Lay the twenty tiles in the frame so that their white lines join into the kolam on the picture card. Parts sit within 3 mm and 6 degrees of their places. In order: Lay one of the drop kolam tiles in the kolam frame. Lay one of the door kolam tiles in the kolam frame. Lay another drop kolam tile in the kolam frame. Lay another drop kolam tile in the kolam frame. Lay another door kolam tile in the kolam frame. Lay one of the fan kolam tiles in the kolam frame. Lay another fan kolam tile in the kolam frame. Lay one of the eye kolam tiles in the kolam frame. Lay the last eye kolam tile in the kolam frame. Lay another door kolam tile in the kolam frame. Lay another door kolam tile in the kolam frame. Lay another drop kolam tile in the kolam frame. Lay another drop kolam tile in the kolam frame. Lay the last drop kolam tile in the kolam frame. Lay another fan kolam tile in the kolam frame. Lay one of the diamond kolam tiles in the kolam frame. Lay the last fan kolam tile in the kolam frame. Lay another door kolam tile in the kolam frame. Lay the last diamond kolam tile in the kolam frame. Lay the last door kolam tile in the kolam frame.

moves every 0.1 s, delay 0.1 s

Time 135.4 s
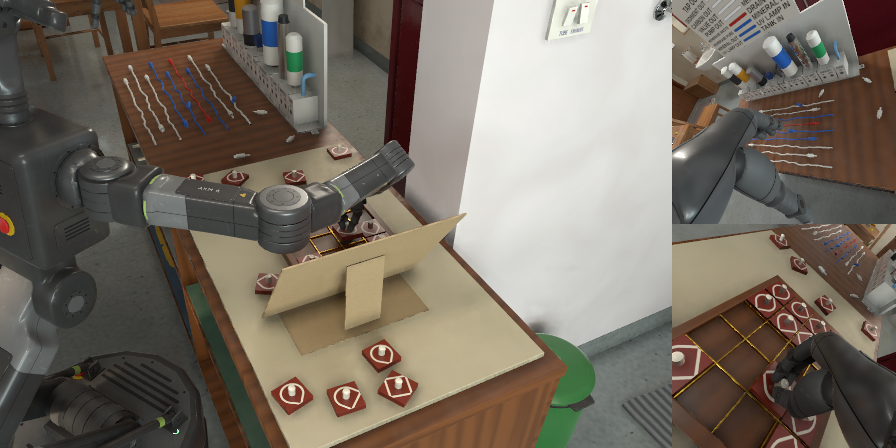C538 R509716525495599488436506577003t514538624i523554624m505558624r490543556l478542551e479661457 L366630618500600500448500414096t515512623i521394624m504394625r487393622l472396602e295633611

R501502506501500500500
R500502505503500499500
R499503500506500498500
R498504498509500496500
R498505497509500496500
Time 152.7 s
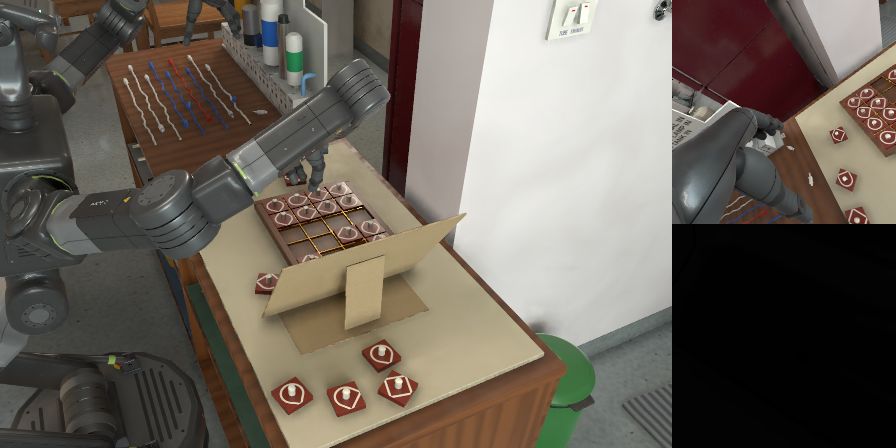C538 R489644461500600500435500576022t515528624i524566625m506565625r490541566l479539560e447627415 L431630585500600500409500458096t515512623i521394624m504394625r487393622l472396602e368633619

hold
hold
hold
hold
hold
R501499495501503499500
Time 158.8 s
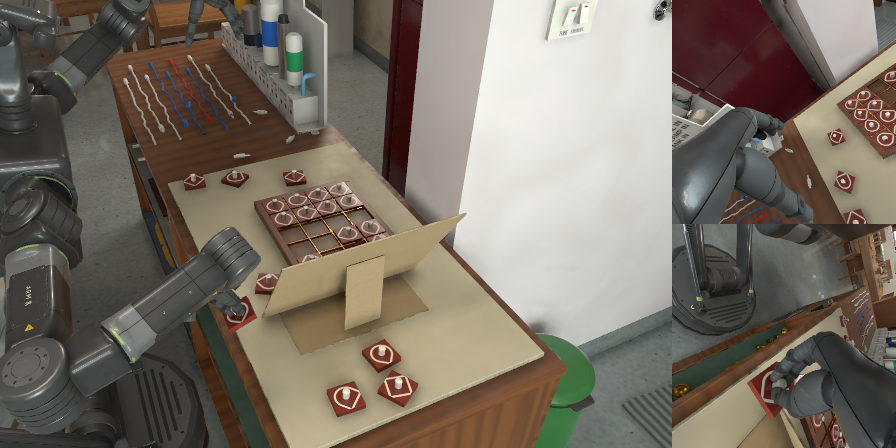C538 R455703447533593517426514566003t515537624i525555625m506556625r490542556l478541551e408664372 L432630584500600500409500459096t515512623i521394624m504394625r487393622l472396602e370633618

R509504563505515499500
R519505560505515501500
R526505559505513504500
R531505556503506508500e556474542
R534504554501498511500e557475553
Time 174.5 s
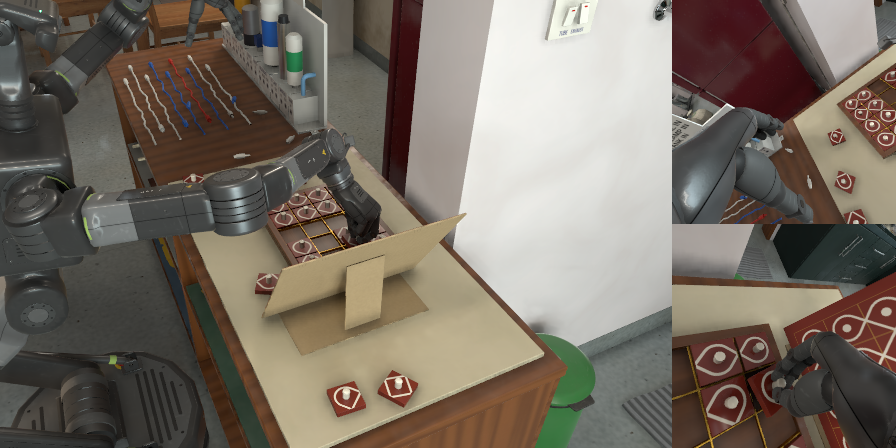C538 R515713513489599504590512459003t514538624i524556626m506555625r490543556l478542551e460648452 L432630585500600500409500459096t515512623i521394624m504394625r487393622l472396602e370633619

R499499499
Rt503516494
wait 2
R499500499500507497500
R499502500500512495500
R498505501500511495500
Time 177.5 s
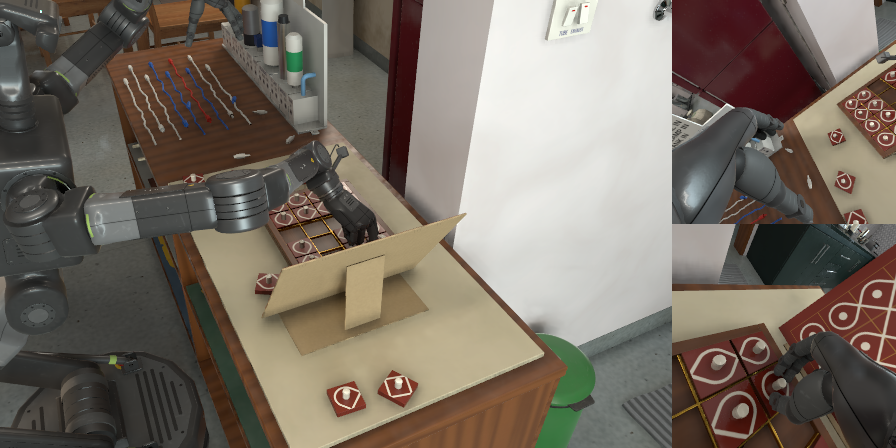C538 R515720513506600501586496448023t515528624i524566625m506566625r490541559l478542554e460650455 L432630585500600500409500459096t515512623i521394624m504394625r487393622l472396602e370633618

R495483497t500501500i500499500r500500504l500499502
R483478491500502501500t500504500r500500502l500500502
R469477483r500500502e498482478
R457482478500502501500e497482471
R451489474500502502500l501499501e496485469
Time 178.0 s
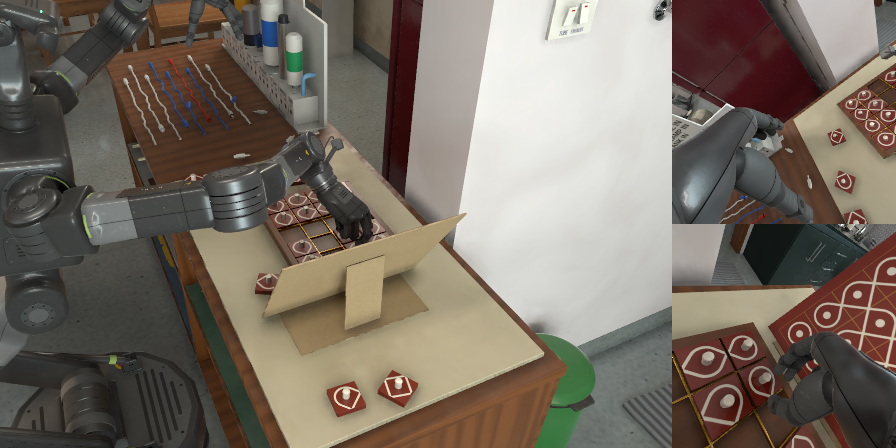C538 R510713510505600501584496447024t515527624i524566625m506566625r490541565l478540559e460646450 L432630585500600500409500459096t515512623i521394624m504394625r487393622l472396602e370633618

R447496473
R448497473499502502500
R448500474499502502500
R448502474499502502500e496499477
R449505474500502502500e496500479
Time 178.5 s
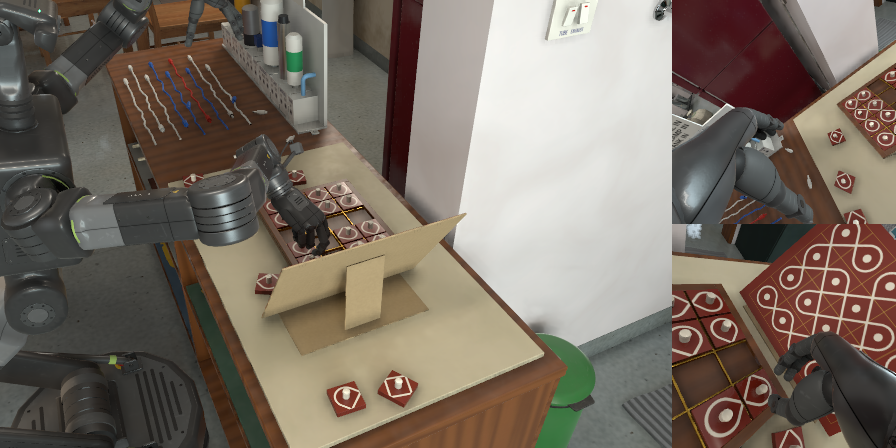C538 R486710498503600500583498444024t515527624i524566625m506566625r490541566l479539560e458641436 L432630585500600500409500459096t515512623i521394624m504394625r487393622l472396602e370633619

R453506476500502502500e496499484
R464508481500502502500
R476507487499502502500
R488507493
hold
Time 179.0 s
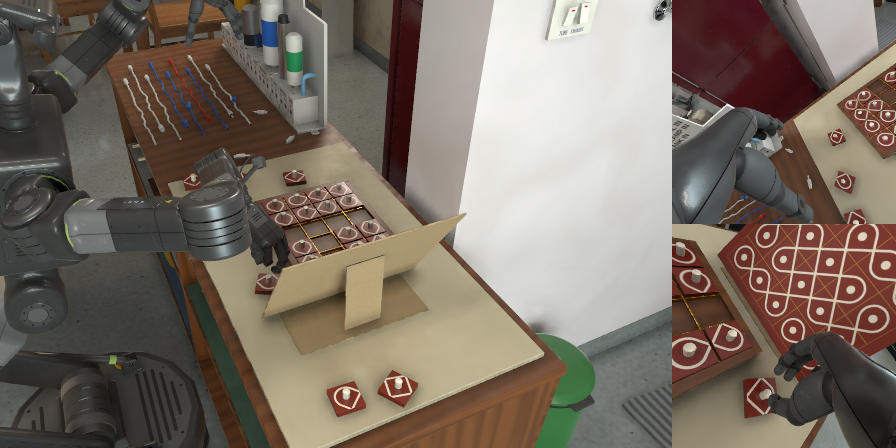C538 R467713487501600500581499442024t515527624i524566625m506566625r490541566l479539560e457641428 L432630585500600500409500459096t515512623i521394624m504394625r487393622l472396602e370633619

R499499500
hold
hold
hold
R500504500
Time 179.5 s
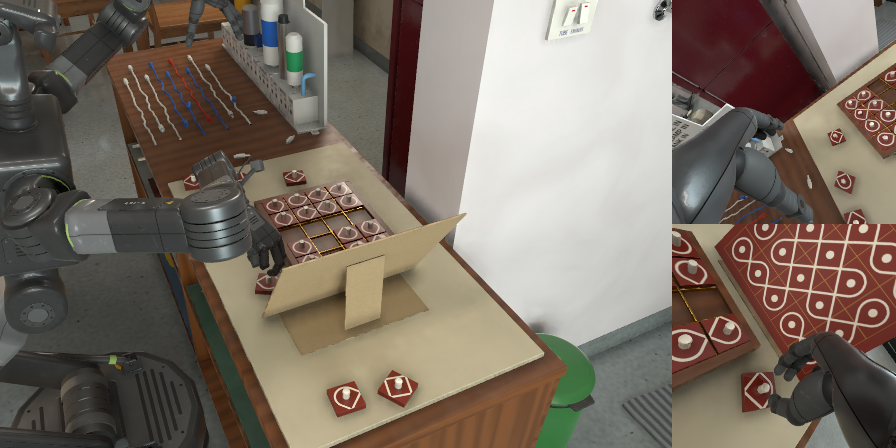C538 R466714487500600499581500441024t515527624i524566625m506566625r490541566l479539560e457642429 L432630585500600500409500459096t515512623i521394624m504394625r487393622l472396602e370633619

R501510501t500502500i500498500m500498500
R502516501t500503500m500499500
R501517501t500508498i499496499m500497499r500500498l500501498
R500514500t500503500i500497500m500496500r500499500l500501500
R499510499t500502500m500499500
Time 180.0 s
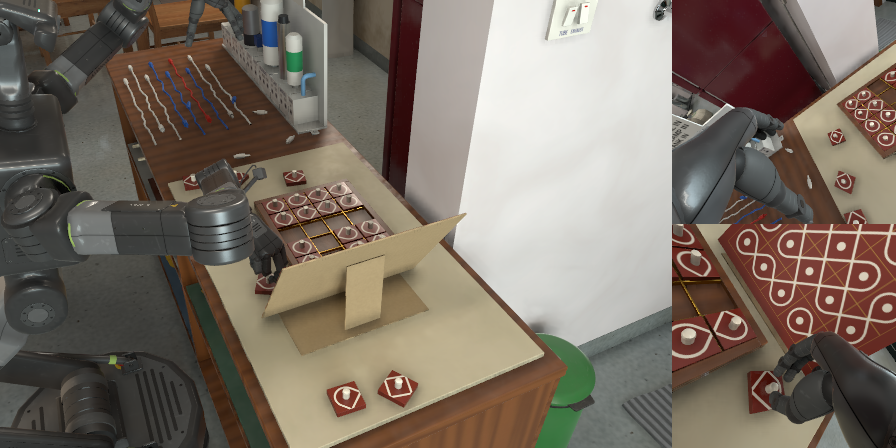C538 R467720488500600499581500441016t515532623i523563625m506564624r490541565l479539559e458645430 L432630585500600500409500459096t515512623i521394624m504394625r487393622l472396602e370633619

R500505499t500498501i500500501m500500501r500500501l500500501
R500503500t500503500i500496500m500496500
R500502500i500495500
R499503500t500504500i500494500m500495500
Rt500499500i500494500m500496500
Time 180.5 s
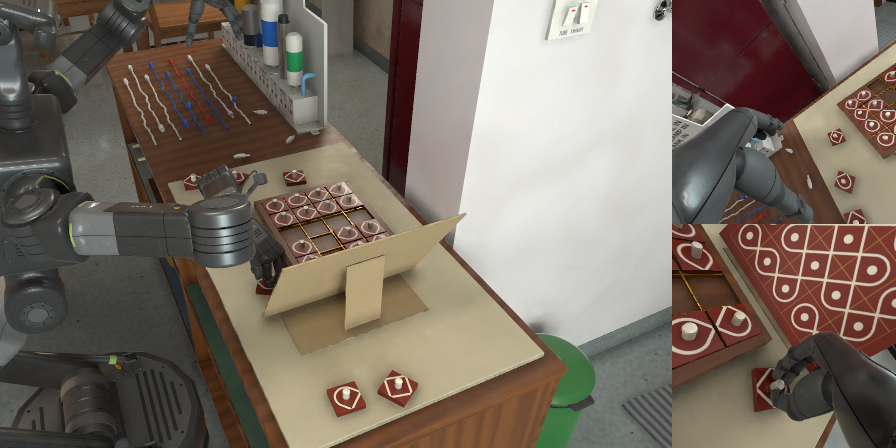C538 R467723487500600499581500441009t515534624i524558626m506559625r490540566l479540560e458647430 L432630585500600500409500459096t515512623i521394624m504394625r487393622l472396602e370633619

Ri500500499m500496500
Rt500501500i500499499m501500500
Rt501509498i499496499m500499499r500500499l500500499
Rt501514496i498492498m500497498r500500497l500500497
R499494500501498500500t501509497i499494498m500497498
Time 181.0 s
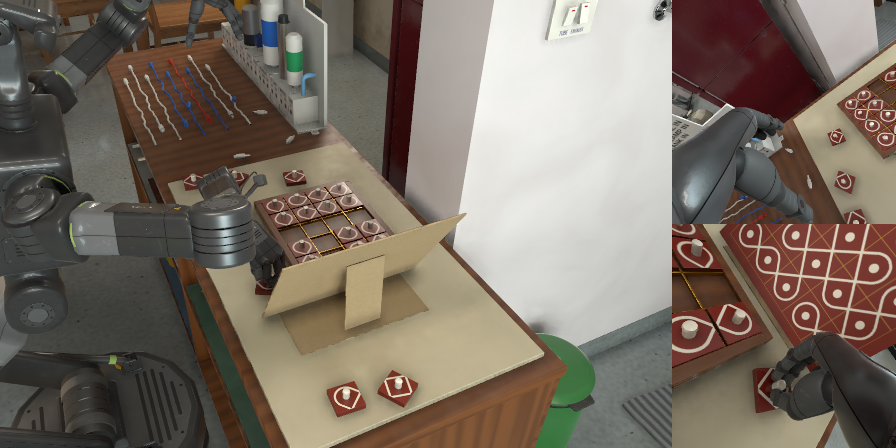C538 R467723487500600499581500441006t515535624i524556626m506557625r490540566l479540559e458647431 L432630585500600500409500459096t515512623i521394624m504394625r487393622l472396602e370633619

R499484499501495501500t501509497i499494498m500496498r500500497
R503470501502491501500t501510497i499493498m499495498r500500497l501501498e493482485
R509458504502488502500t502511497l501501498e490475483
R522458511502487502500r500500497l501501498e492480487
R538471519502486503500m500495498r500500497l500500498e496491497
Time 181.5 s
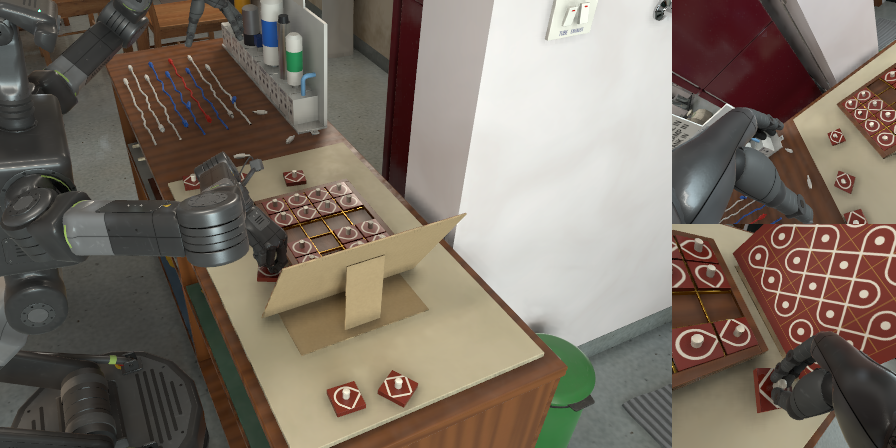C538 R469712489498600502588503452004t515536624i524554626m506557625r491540561l479541555e456642426 L432630585500600500409500459096t515512623i521394624m504394625r487393622l472396602e370633619

R549488525502486503500e502500508
R555495529502486503500t502511496i498493497r499501497l500500498e505503515
R554501528502486502500t502513495i497492496m500493497l500501498e507507520
R552506527502486502500t502515495i497491496e507509520
R542513522502487502500m500492497r500501499l500501499e507511520
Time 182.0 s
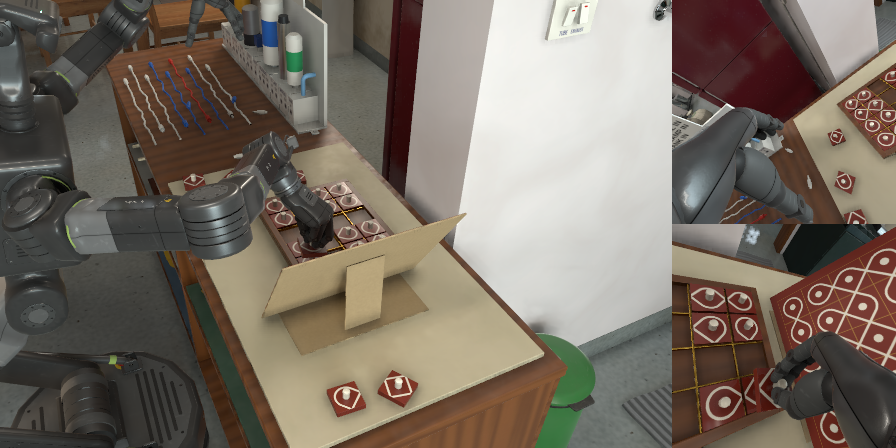C538 R493707501492600503596509473003t515537624i524554625m506557625r490541557l478541552e456640429 L432630585500600500409500459096t515512623i521394624m504394625r487393622l472396602e370633618

R526519514502489502500r500502499
R512519506501492501500l500500499
hold
hold
hold
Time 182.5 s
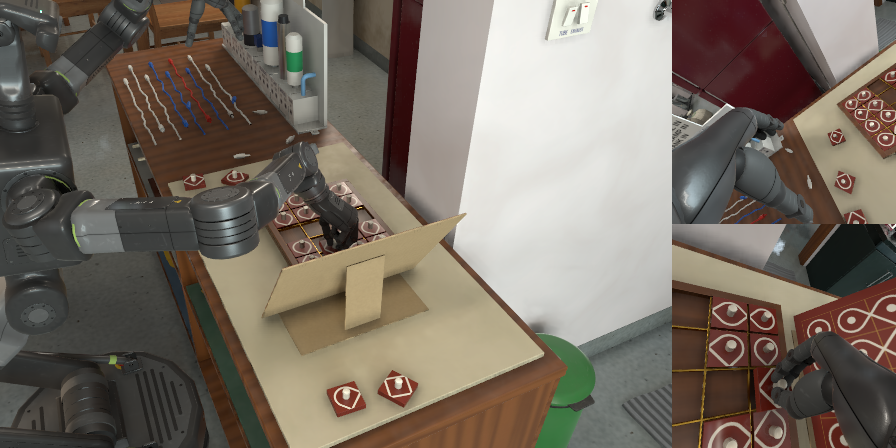C538 R502714506488599503598512487003t515537624i524554625m506557625r490543556l478542551e459645434 L432630585500600500409500459096t515512623i521394624m504394625r487393622l472396602e370633618

hold
hold
hold
R499500500
R499500500
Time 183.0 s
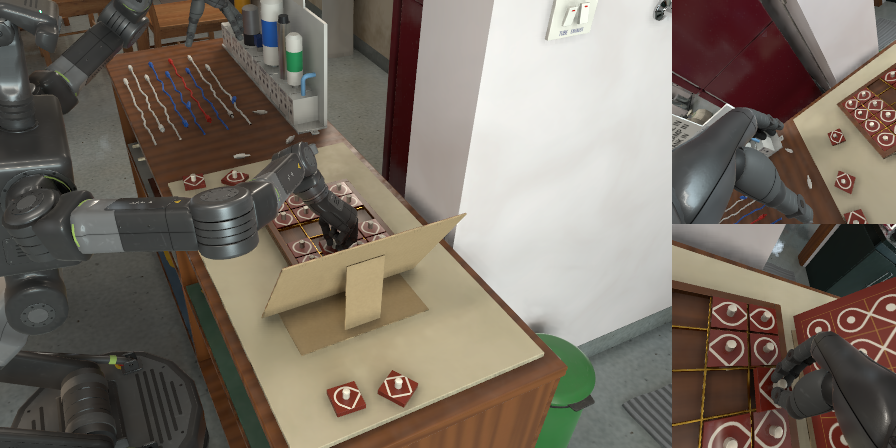C538 R502714506489599503598512487003t515537624i524554625m506557625r490543556l478542551e458645434 L432630585500600500409500459096t515512623i521394624m504394625r487393622l472396602e370633618

hold
hold
R499503501499499497500
R498507501498497495500
R498509501499497495500
R499507500
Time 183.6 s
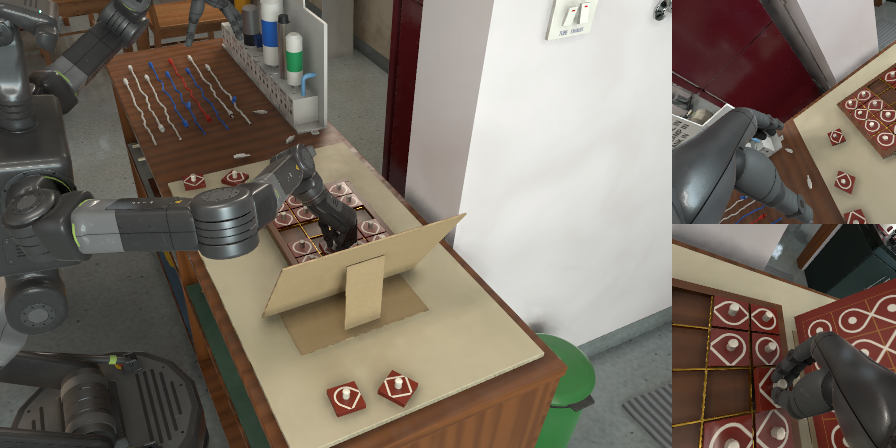C538 R502715507492600502599508488003t515537624i524554625m506557625r490543556l478542551e459646435 L432630585500600500409500459096t515512623i521394624m504394625r487393622l472396602e370633618

R503505498
R505503497
R504502497498501497500
R500503499497501494500
R498505500496500491500
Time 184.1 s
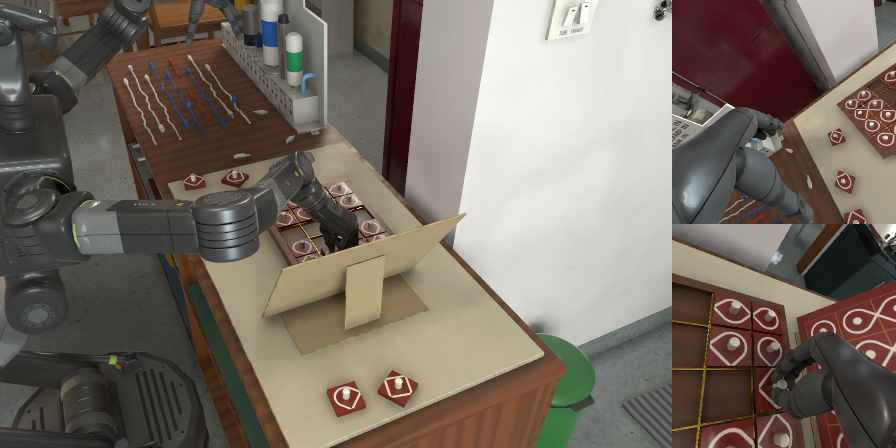C538 R503718506495600501599505489003t515536624i524553625m506556625r490543556l478542551e459647435 L432630585500600500409500459096t515512623i521394624m504394625r487393622l472396602e370633618

R497506500497500491500
R498504500498500494500
hold
R499501499
hold
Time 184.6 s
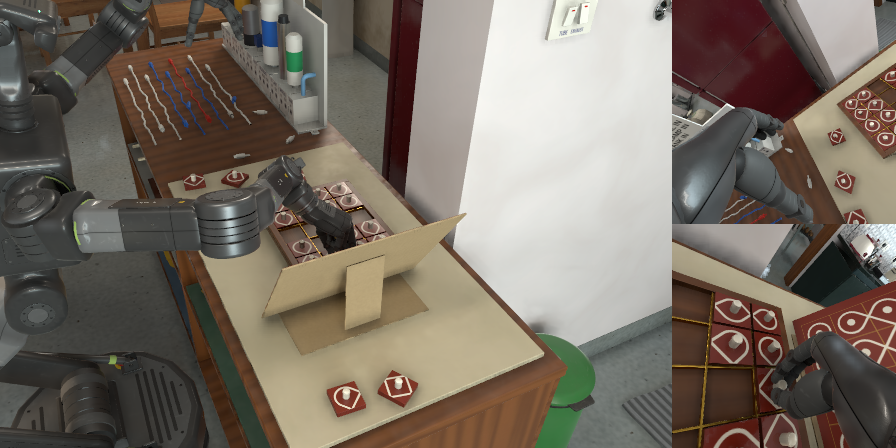C538 R503720507505600497599495489003t515536624i524553625m506556625r490543556l478542551e459648437 L432630585500600500409500459096t515512623i521394624m504394625r487393622l472396602e370633618

hold
R499501499t501508498i499496499m500497499
R498500499t500499500i500499500m500499500
Ri500501500m500501500
Rt500498500i500501500m500501500
R498500500t500498500i500502499m500502499
Rt500497500i500503499m500502499
Rt500491500i500511500m500509499r500500503l500499503
Rt500489500i499512500m500509500r500499504
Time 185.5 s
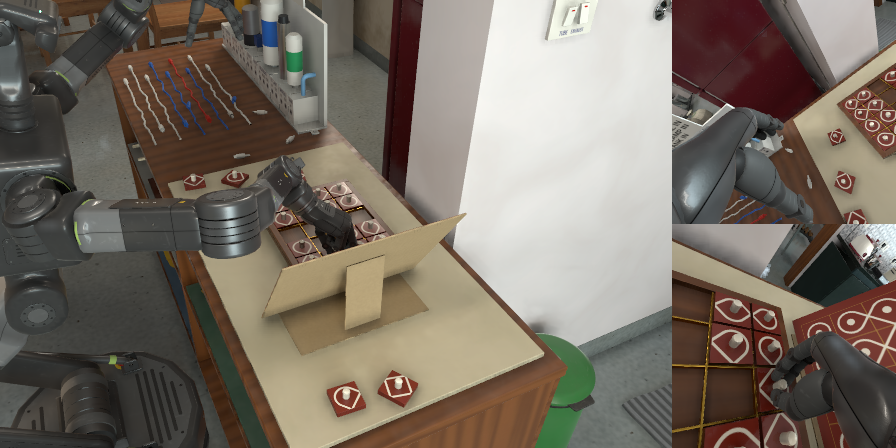C538 R502720507505600497599494489008t515534624i524557625m506559625r490543556l478542551e459648437 L432630585500600500409500459096t515512623i521394624m504394625r487393622l472396602e370633618

R499498500t500489500i500507500m500506500r500498507l501498506
R499497499t500492501i500501500m500501501
R499495499501499500500t500495501r500501503l500500503
R500491498501498500500t500501500r500500502l500500502e498494494
R501483497502496501500t500505500r500500502e497491491
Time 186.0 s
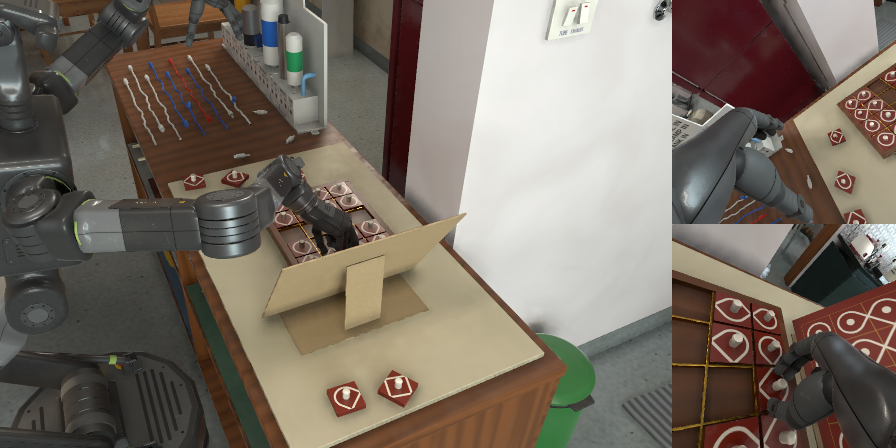C538 R502719507505600497599495490029t515522624i524566625m506567625r490541563l478539557e459647436 L432630585500600500409500459096t515512623i521394624m504394625r487393622l472396602e370633618

R502474493503494501500t500506500e494486482
R505467485504492502500r500499501l501500501
R509462475503490502500r500499501
R513459466503490502500
R515457461503490502500
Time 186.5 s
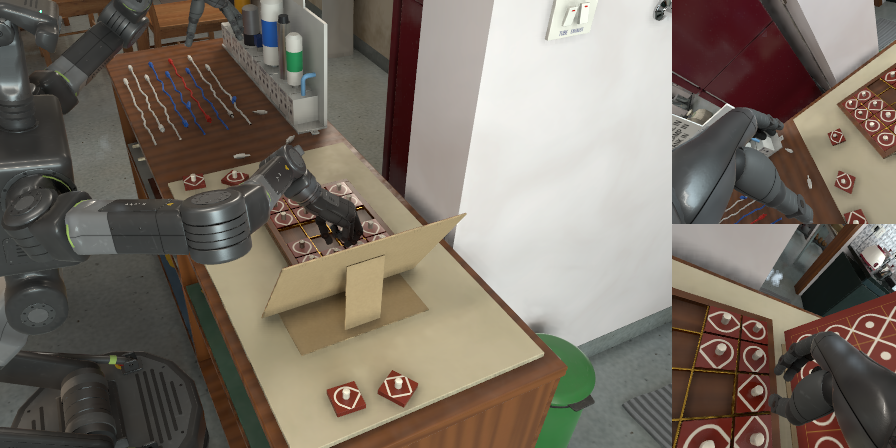C538 R504708502503600502600497500023t515528624i524566625m506566626r490540566l479539559e456642426 L432630585500600500409500459096t515512623i521394624m504394625r487393622l472396602e370633618

R515455459503490501500
R515455459502490501500e480495464
R514455458501490501500e481494470
R514454458501489501500e482497473
R512455459501489500500e484499477
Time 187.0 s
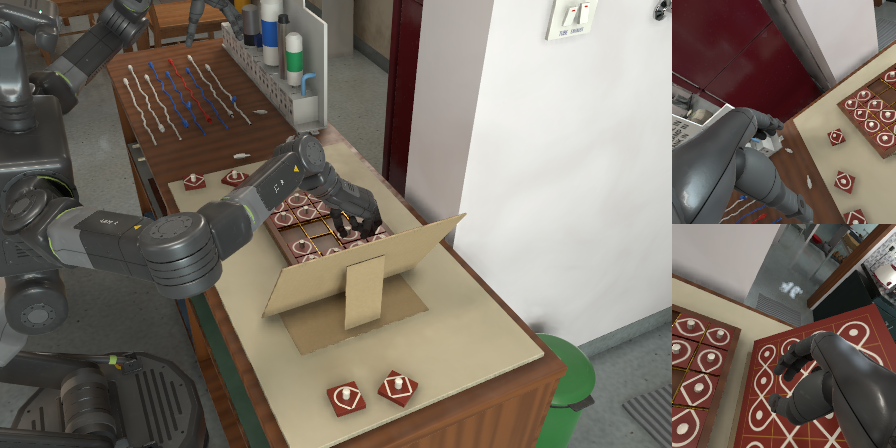C538 R512687483500600506599499517023t515528624i524566625m506566626r490540566l479539559e447639407 L432630585500600500409500459096t515512623i521394624m504394625r487393622l472396602e370633618

R512455458501489500500e486497482
R512456458501490500500
R512458458501490500500
R514464454501490500500
R515476452501489500500
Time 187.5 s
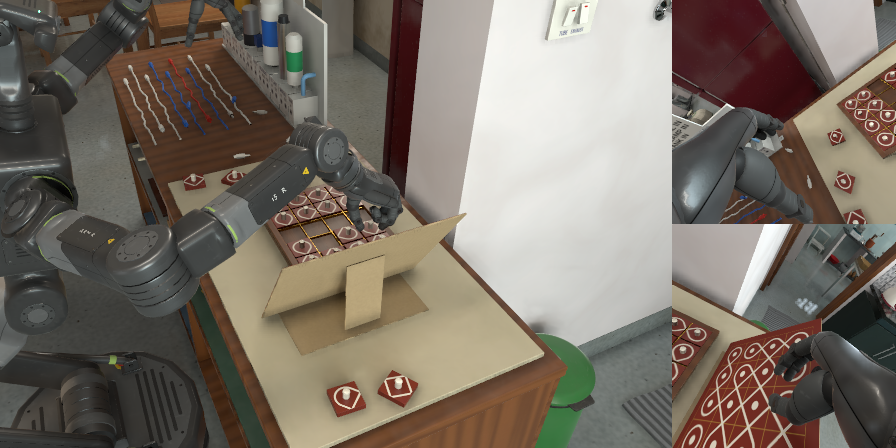C538 R518666463498600508594499533023t515528624i524566625m506566626r490540566l479539559e441638398 L432630585500600500409500459096t515512623i521394624m504394625r487393622l472396602e370633619

R515503454500489500500
R513528459500489500500
R511545465500490499500
R509551468500490499500e495519490
R506552471500490499500e496517492
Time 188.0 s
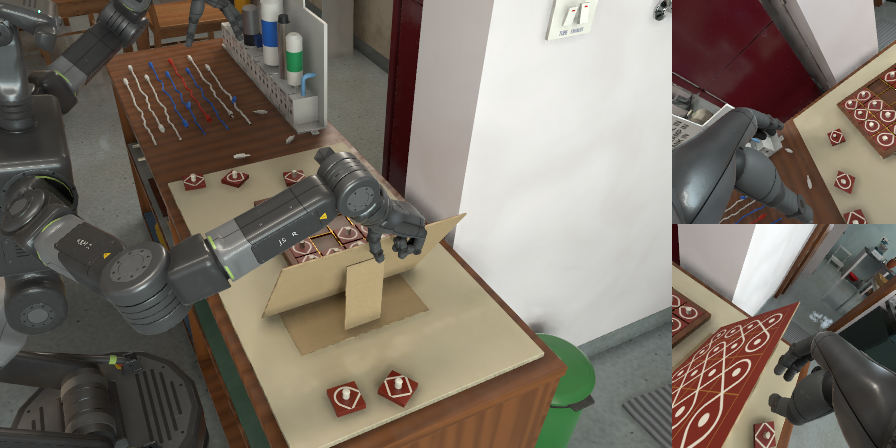C538 R526670442496600509587499550023t515528624i524566625m506566626r490540566l479539559e439644394 L432630585500600500409500459096t515512623i521394624m504394625r487393622l472396602e370633619

R505552472500490499500e498517495
R504553472499491499500e500518497
R504551473497492498500
R502547476495495498500
R501542479494497497500
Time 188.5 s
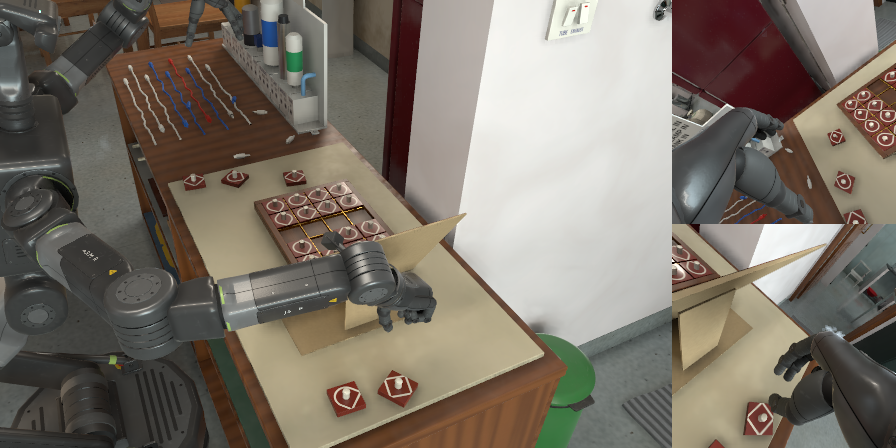C538 R529696428496600507578498563023t515528624i524566625m506566626r490540566l479539559e438652392 L432630585500600500409500459096t515512623i521394624m504394625r487393622l472396602e370633619

R501534484495496497500
R500528487496494497500
R500518493498495498500
R499511496499496499500
hold
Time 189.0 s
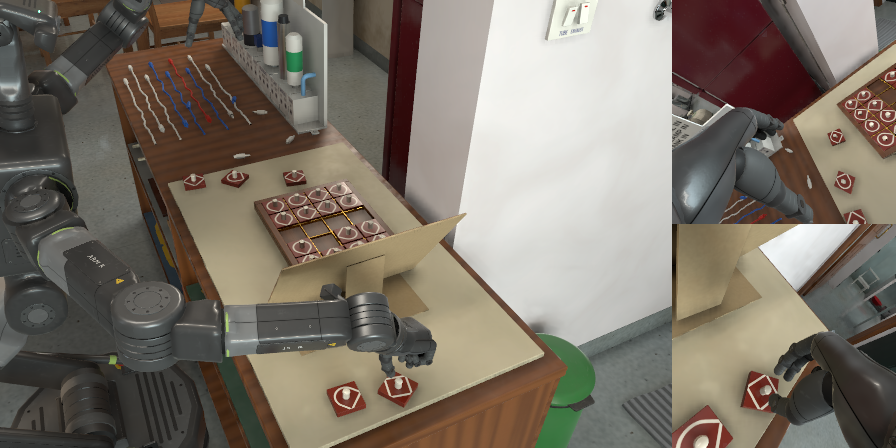C538 R530713420500600500573500569023t515528624i524566625m506566626r490540566l479539559e438658392 L432630585500600500409500459096t515512623i521394624m504394625r487393622l472396602e370633619

R499500500
hold
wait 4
R498497501
hold
hold
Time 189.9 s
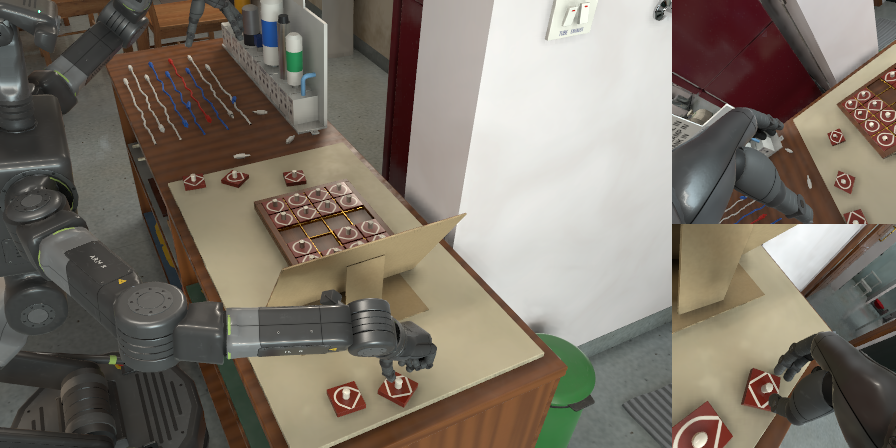C538 R530714420500600500572500570023t515528624i524566625m506566626r490540566l479539559e439658392 L432630585500600500409500459096t515512623i521394624m504394625r487393622l472396602e370633619

hold
R499504501
R500509501t500502500i500498500m500498500
R501515502t500504499m500497499
R501515502t500502500m500497500
R500513501t500501500m500499500
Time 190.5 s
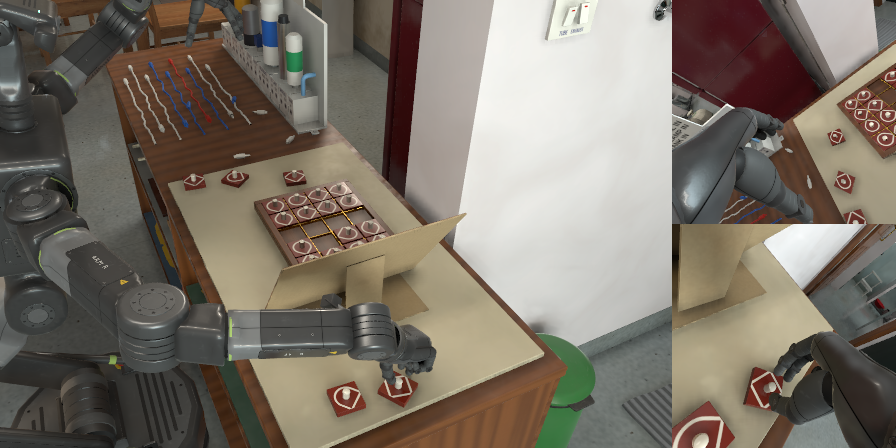C538 R531717420500600500571500570020t515529624i524564625m506565625r490540566l479539559e439659393 L432630585500600500409500459096t515512623i521394624m504394625r487393622l472396602e370633619

R499509500t501505499i499498499m500497499r500500499l500500499
R499505501t500503500i500496500m500495500r500500501l500500501
R499503501t500503500r500500501
R499501501t500502501m500496501r500500501l500500501
R499501500t500503500i500496500m500495500
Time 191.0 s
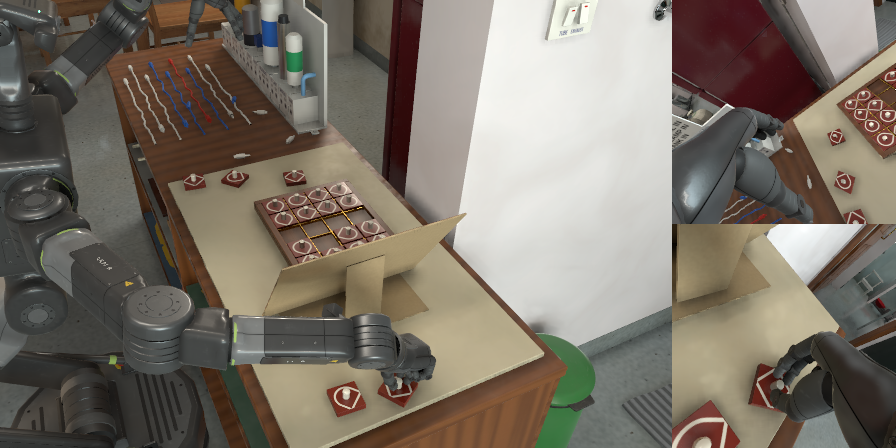C538 R531722420500600500571500570011t515533624i524561625m506559625r490540566l479539560e440661394 L432630585500600500409500459096t515512623i521394624m504394625r487393622l472396602e370633619

Rt500504500i500496500m500495500
Rt499500500i500495500
Rt500504499i499499500m500498499r500500499
Rt501511496i499497498m500496497r500500497l500500498
Rt502518494i498495497m500493496
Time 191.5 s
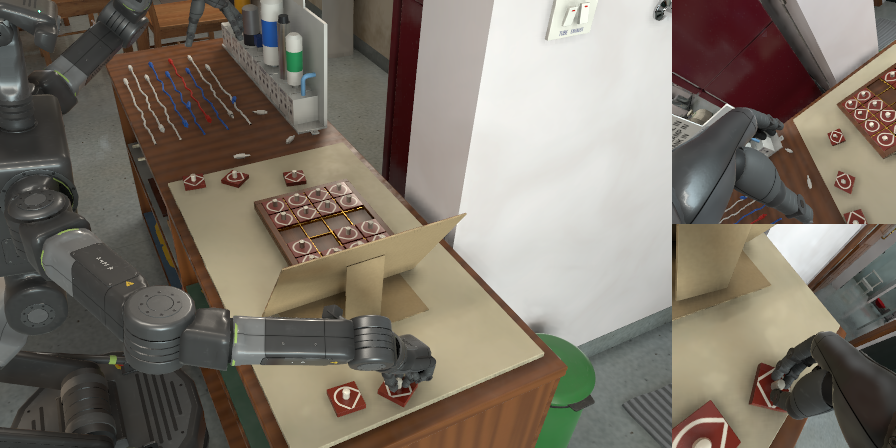C538 R531723420500600500572500570007t515534625i524557626m506555626r490540566l479539560e440661394 L432630585500600500409500459096t515512623i521394624m504394625r487393622l472396602e370633619

R498497501t502517494i499493497r500500497l501500497
R498494501499501500500i498491497r500500497
R499489501t501514495r500500497l501501497e500491500
R499483501498502500500r500500497e499490499
R499475501497503500500r500500497l500500498
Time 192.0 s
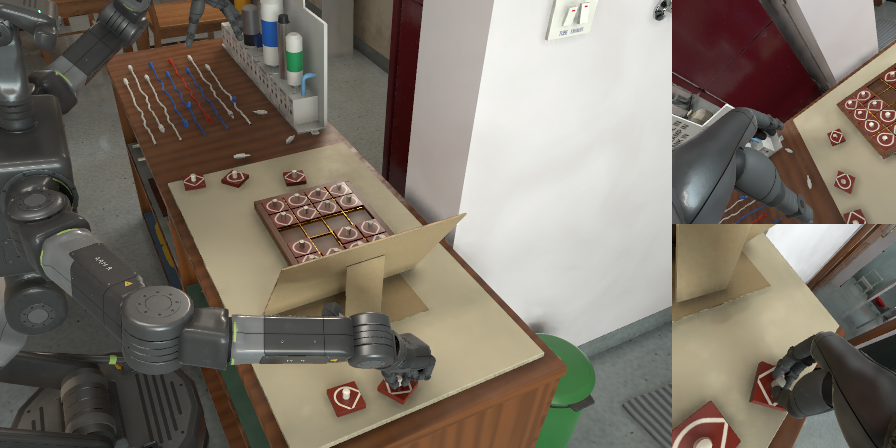C538 R531722420500600499572501569003t516538624i524559625m506554625r490540562l479540556e440660393 L432630585500600500409500459096t515512623i521394624m504394625r487393622l472396602e370633619

R499467502496504501500r500500497l500500498
R498460504495505501500
R497454508495506501500r500501498l500501498
R495449513496506501500
R494444517497506501500e501480503
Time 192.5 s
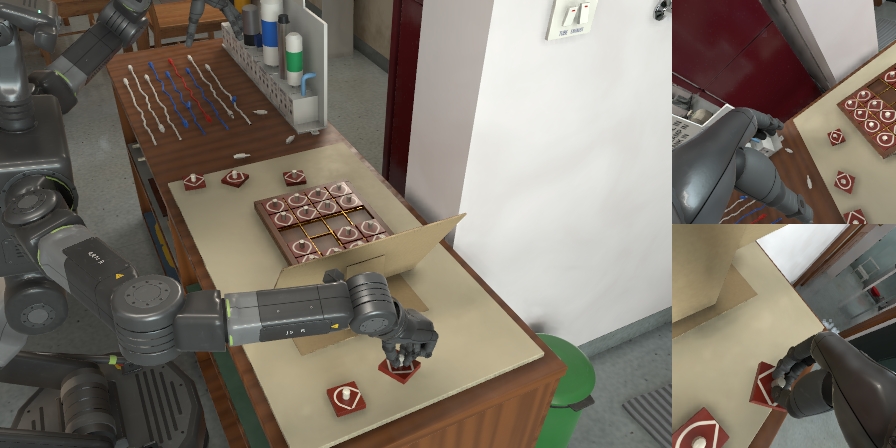C538 R531706421499600493577506564003t516538624i524559625m506554625r490540558l479540553e439654392 L432630585500600500409500459096t515512623i521394624m504394625r487393622l472396602e370633619

R494442520498506501500t500514495r499501499l500501499e503478507 Le499499500
R494440521499506501500e505476510
R494441521501506502500
R495440522503506501500r500502499l500500499
R495442524504506501500
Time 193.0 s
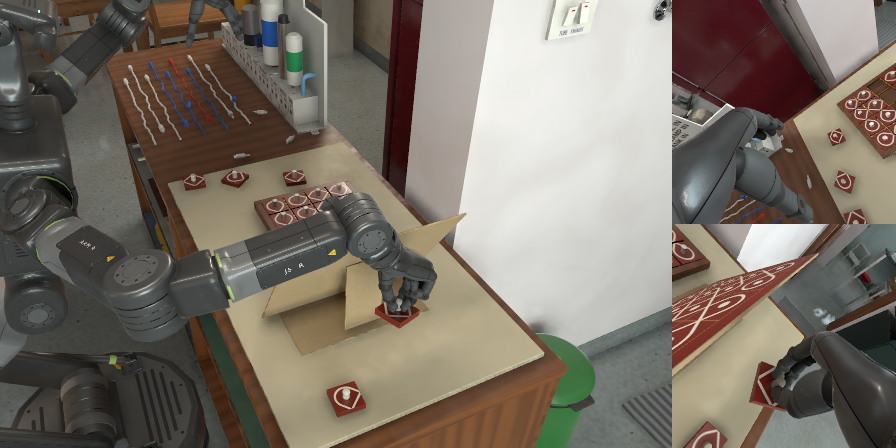C538 R528679430496599491583509556003t516538624i524559625m506554625r490541557l478542552e439644395 L432630585500600500409500459096t515512623i521394624m504394625r487393622l472396602e370633619

R494443526505505500500
R493446531506503499500
R493450536507503498500e505479516
R490464544507503498500e504483513
R486482551507503498500e502490507
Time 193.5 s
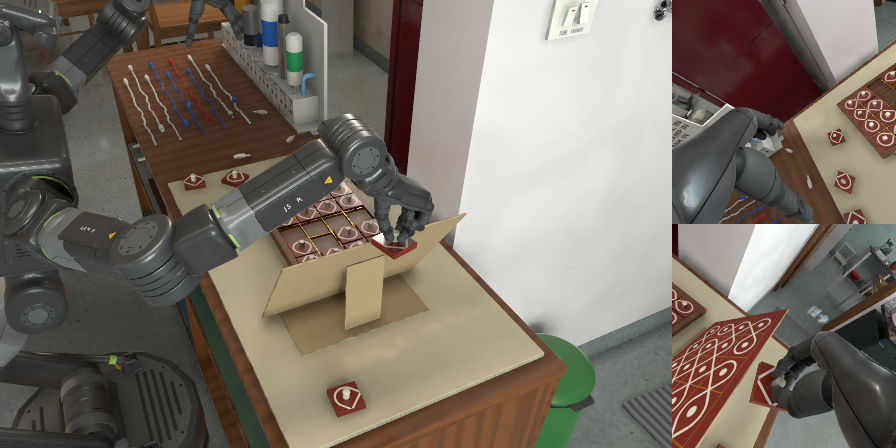C538 R526654443496600500587503550003t516538624i524559625m506554625r490543556l478542551e442635402 L432630585500600500409500459096t515512623i521394624m504394625r487393622l472396602e370633619

R483503554506502498500
R481517553506502497500
R480526550506503497500
R480530548506503497500e500508496
R481532549506503497500e502506500
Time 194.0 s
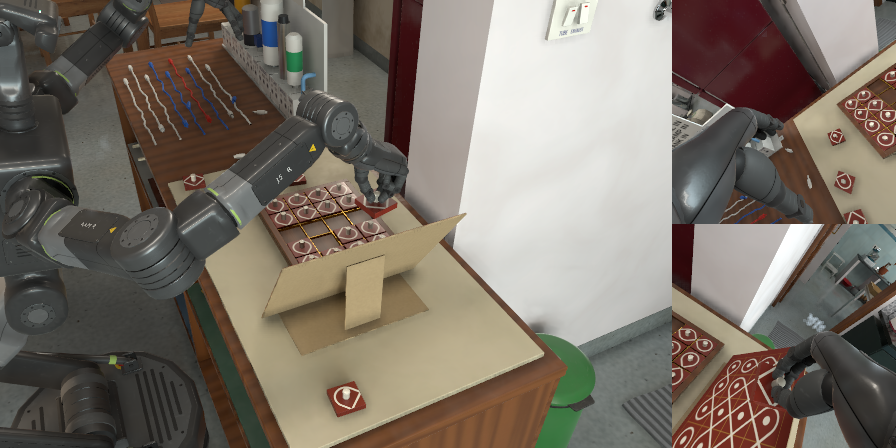C538 R519655468500599510589495546003t516538624i524559625m506554625r490543556l478542551e442635402 L432630585500600500409500459096t515512623i521394624m504394625r487393622l472396602e370633619

R482532548505503496500e506504506
R483533549504504496500e509505510
R484534549503505496500e512503516
R485534549502506496500e515501523
R486535549501506496500e517499530
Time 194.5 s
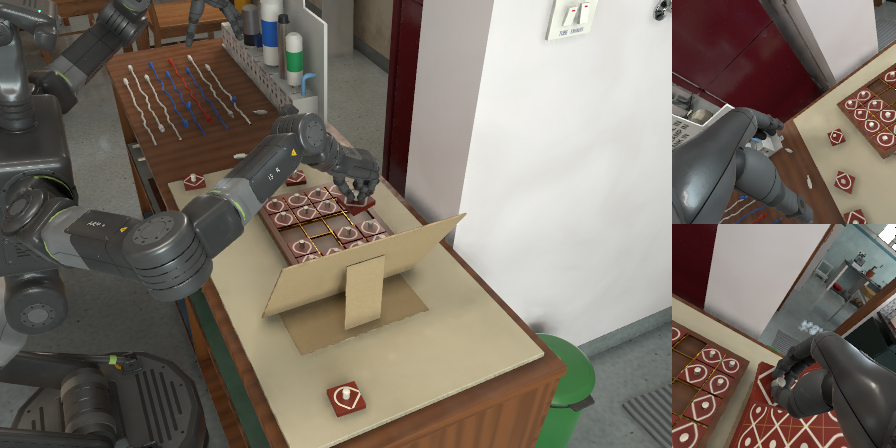C538 R511671492507598517591487539003t516538624i524559625m506554625r490543556l478542551e445637406 L432630585500600500409500459096t515512623i521394624m504394625r487393622l472396602e370633619

R488536549500507497500i498490496m500495498e519499537
R489536549498507498500e521501545
R491535549497507499500e521503552
R491536549497507500500e519506558
R493536546497507501500e515508556
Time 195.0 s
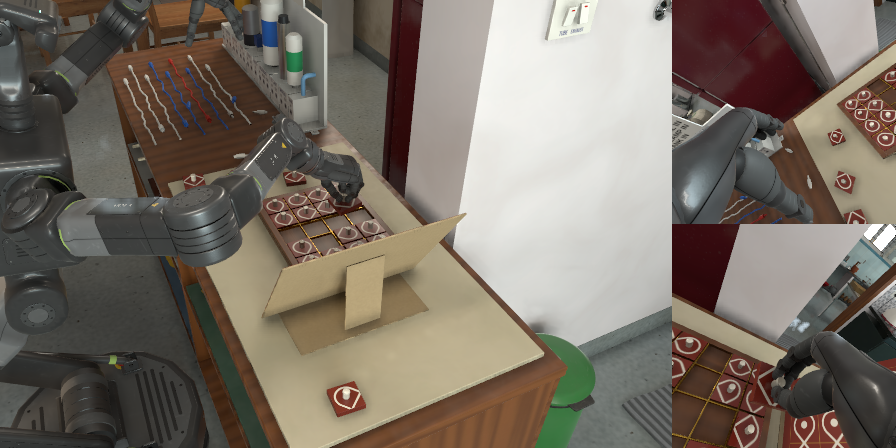C538 R506689515513598515594483530003t516538624i524559625m507554625r490543556l478542551e454637424 L432630585500600500409500459096t515512623i521394624m504394625r487393622l472396602e370633618

R495532543497506502500
R496530538497505503500
R497528531499504504500
R498525522500503505500
R500521513502501504500
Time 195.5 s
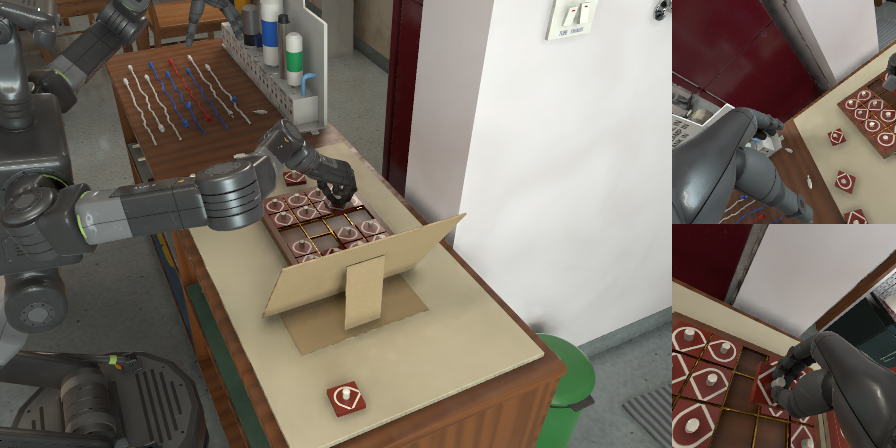C538 R503707536509599509597490521003t516538624i524559625m507554625r490543556l478542551e460644451 L432630585500600500409500459096t515512623i521394624m504394625r487393622l472396602e369633619

R500517506502500503500
R500512502502500502500
R499506500
hold
hold
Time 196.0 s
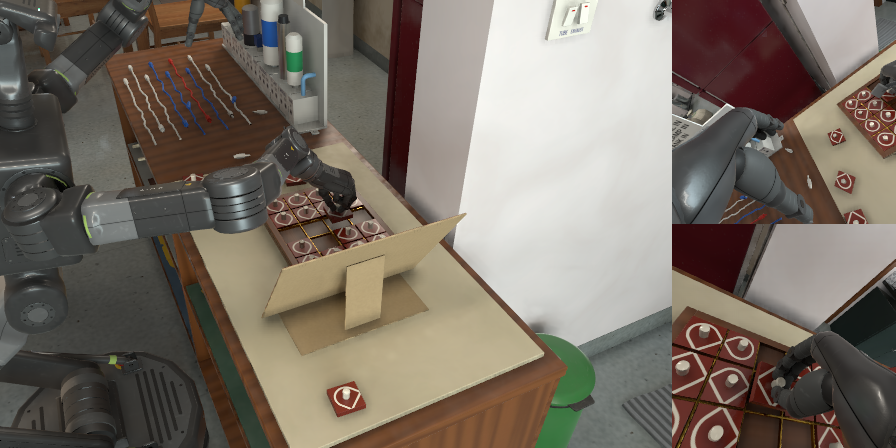C538 R503713539504599510598494520003t516538624i524559625m507554625r490543556l478542551e460648453 L432630585500600500409500459096t515512623i521394624m504394625r487393622l472396602e369633619

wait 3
R500500498
Re500497500
R500500498
hold
hold
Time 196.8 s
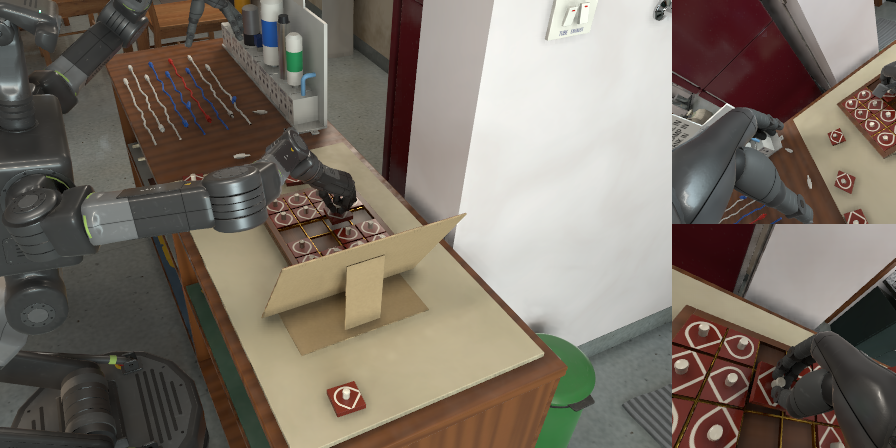C538 R503714539504599511598494520003t516538624i524559625m507554625r490543556l478542551e460647453 L432630585500600500409500459096t515512623i521394624m504394625r487393622l472396602e370633619

hold
R498503498501499498500
R498508498501499497500
R498510498
R498507499
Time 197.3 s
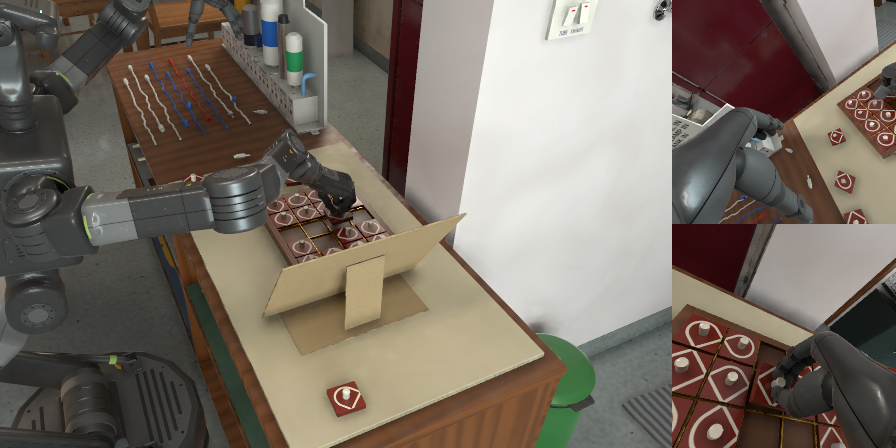C538 R503715538506599511597492521003t516538624i524559625m507554625r490543556l478542551e460648452 L432630585500600500409500459096t515512623i521394624m504394625r487393622l472396602e370633618

R497504497
R497502494
R498502495497499501500
R499503498494499502500
R500506501491500503500
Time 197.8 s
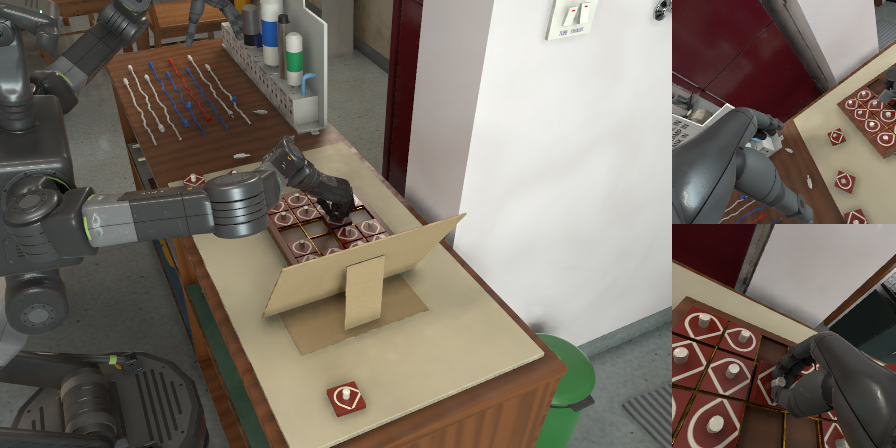C538 R502718537507599511597491521003t516538624i524559625m507554625r490543556l478542551e460649451 L432630585500600500409500459096t515512623i521394624m504394625r487393622l472396602e370633619

R500506502491501503500
R500505501t499512496i498488496m499495498
R500502500498500501500
hold
hold
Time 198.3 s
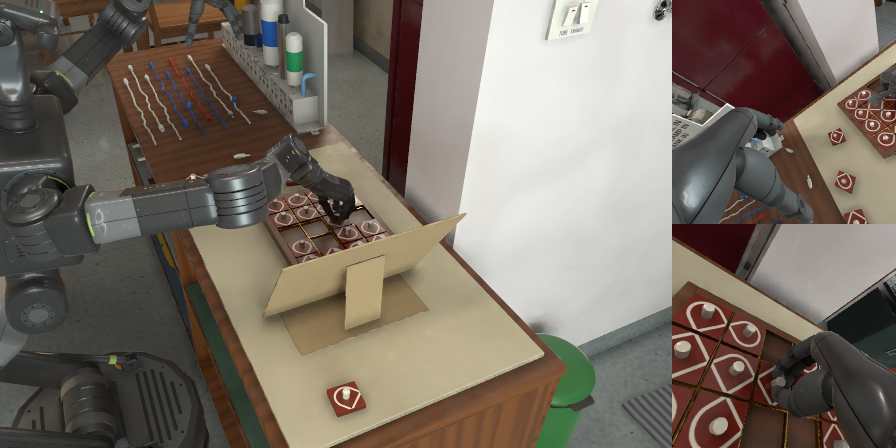C538 R503720538503600501598497522003t516538624i525559625m506553625r490543556l478542551e460649457 L432630585500600500409500459096t515512623i521394624m504394625r487393622l472396602e370633619

hold
R499499499t500507497i498494498m500499499
R500498500t500499500i500499500m500501500
Ri500501500m500502500
Rt500498500i500501500m500503500
Rt500498500i500502500
